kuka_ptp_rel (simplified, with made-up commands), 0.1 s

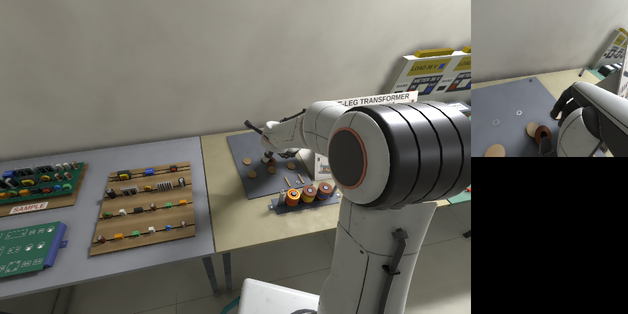R joints -20 19 115 -71 27 104, 667 159 53, 14 20 -97, 86 -51 2, 28, tips 23 32 155, 23 100 156, 9 62 105, -14 56 93, -30 56 85. Torso joints 445. Base. Camera 19 175 711, 67 15 -73, 22 -98 0

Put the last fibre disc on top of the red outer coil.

PTP_REL {A1 0.03, A2 0.89, A3 0.20, A4 -2.28, A5 -0.53, A6 2.74}
GRIP(27.8)
